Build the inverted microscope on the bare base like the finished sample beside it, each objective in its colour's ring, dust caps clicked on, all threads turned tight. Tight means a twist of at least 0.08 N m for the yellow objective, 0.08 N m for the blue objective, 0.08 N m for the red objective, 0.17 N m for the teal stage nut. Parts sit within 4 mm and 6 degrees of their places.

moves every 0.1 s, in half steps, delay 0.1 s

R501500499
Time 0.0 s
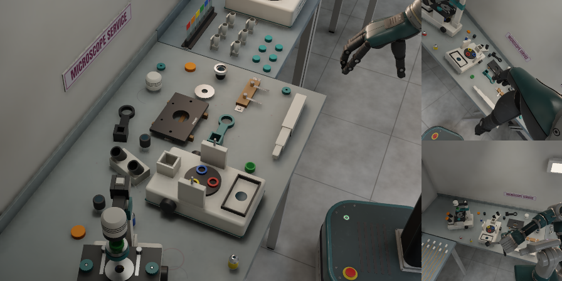C548 R598710493500600499401500511096t515488623i521606624m504606625r487607622l472604602e592655568

R504500493
R505500486e510488490
R512500470e528470477
R517500453e546454460
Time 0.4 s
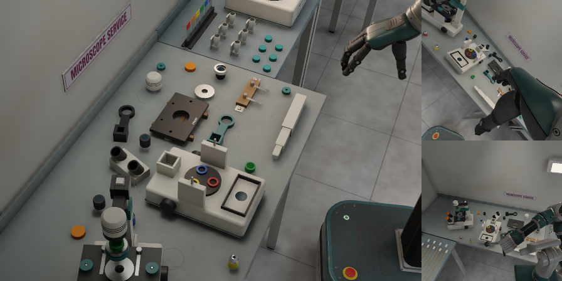C548 R598710492500600499401500511096t515488623i521606624m504606625r487607622l472604602e593654567

R521500440e557448449
R521500437e562450446
R517500447e554462455
R512500464e539478468
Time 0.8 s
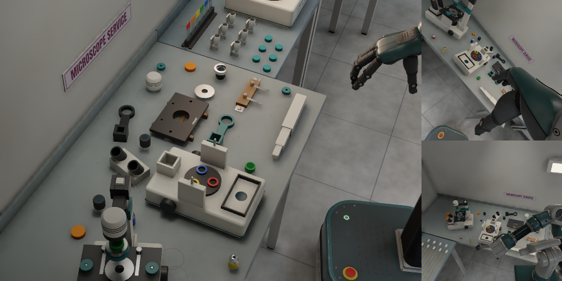C548 R602710480500600499401500511096t515488623i521606624m504606625r487607622l472604602e604644557

R507498481e521488484
hold
hold
R501500501
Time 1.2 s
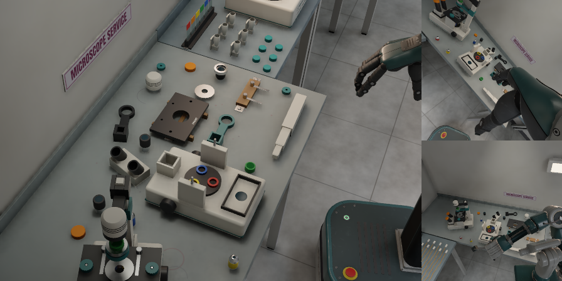C548 R603710476500600499401500511096t515488623i521606624m504606625r487607622l472604602e609641553

hold
hold
hold
R504498498
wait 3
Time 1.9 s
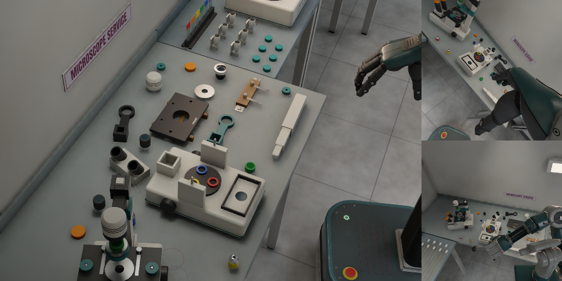C548 R603710476500600499401500510096t515488623i521606624m504606625r487607622l472604602e609641553

B500501500
B503505500
R503500500 B508514500
B514524500
B519535500
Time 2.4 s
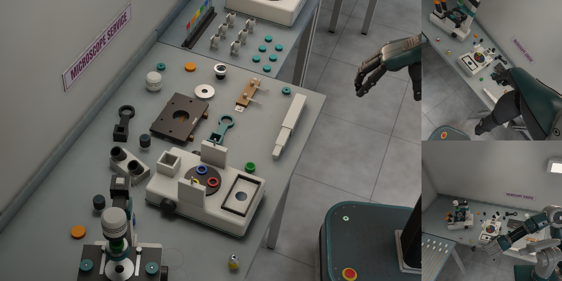C548 R602710475500600499401500510096t515488623i521606624m504606625r487607622l472604602e608641551

B523543500
B527550500
B530555500
B532559500
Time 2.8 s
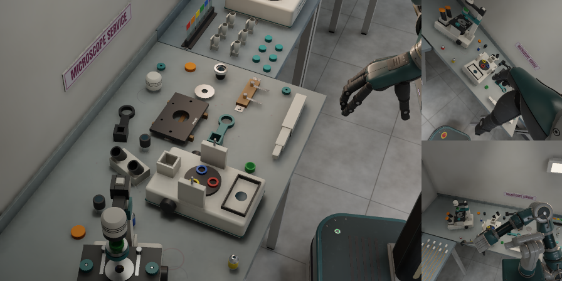C548 R591710459500600499401500510096t515488623i521606624m504606625r487607622l472604602e597641535

B534562500
B534563501
B534563501
B533561500
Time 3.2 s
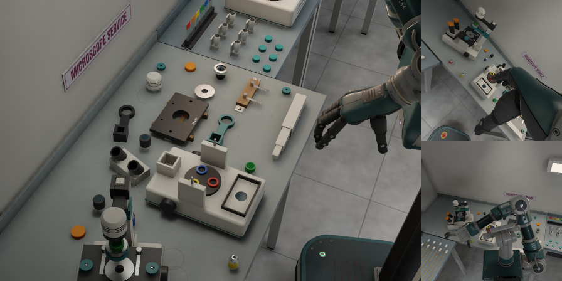C548 R575710436500600499401500510096t515488623i521606624m504606625r487607622l472604602e581641512

B531557500
B528552500
B525545500
B521538500
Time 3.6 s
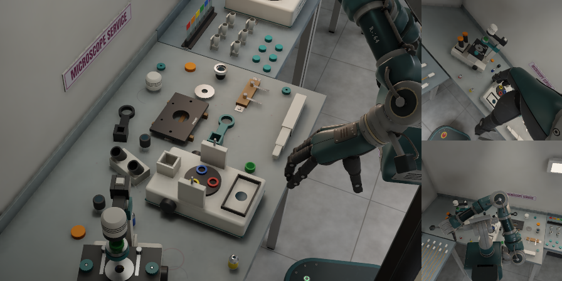C548 R560710413500600499401500510096t515488623i521606624m504606625r487607622l472604602e566641490

B516529500
B511520500
B505509500
hold
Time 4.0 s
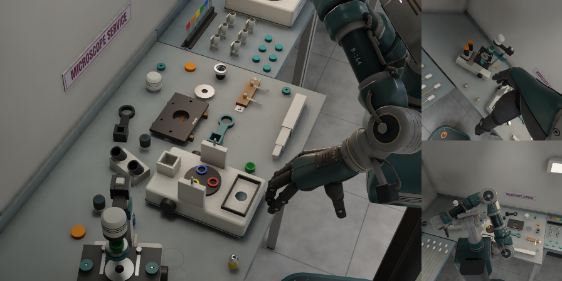C548 R551710401500600499401500510096t515488623i521606624m504606625r487607622l472604602e557641478

hold
hold
hold
hold
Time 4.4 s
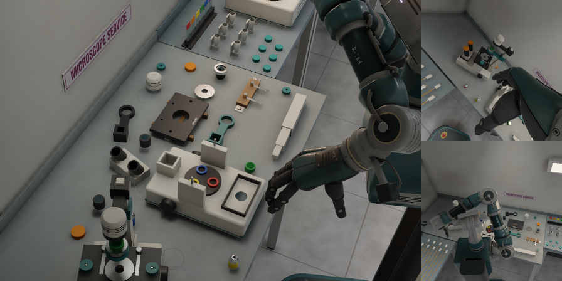C548 R552710401500600499401500510096t515488623i521606624m504606625r487607622l472604602e557641477

hold
hold
hold
R496500507t500504501i500497501m500496500r500496500l500497502e503496508
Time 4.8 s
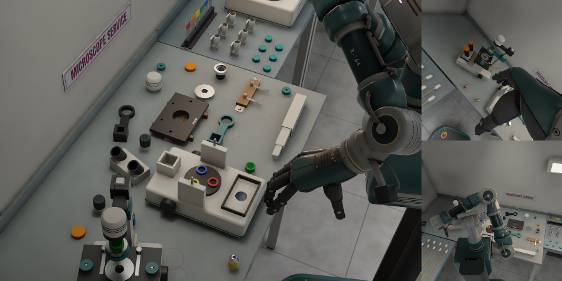C548 R551710401500600499401500510096t515488623i521606624m504606625r487607622l472604602e557641477

R485500516500498500500t500509501i500491501m500491500r500491500l500493504e508490521
R468500531500494500500t500511501i500489501m500488500r500488500l500491504e505488541
R453500541500490500500t500513500i500488500m500488500r500488500l501491504e489498558
R435500551500480500500t500503500i500501500m500499500r500495500l501496502e466516580
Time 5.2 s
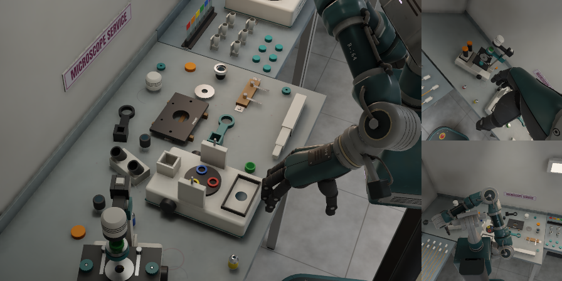C548 R548710404500600499400500509085t515497624i521596626m504597625r488597622l472597606e558640481

R421500557500472500500t500512500i500495500m500497500r500495500l500496502e445538596
R411502562500470500500t500503500i500498500r500498500l500497501e447548606
R411504565500472500500t500502500m500495500r500497500l500497501e458550606
R416506566500474500500t500502500m500499500e472548603
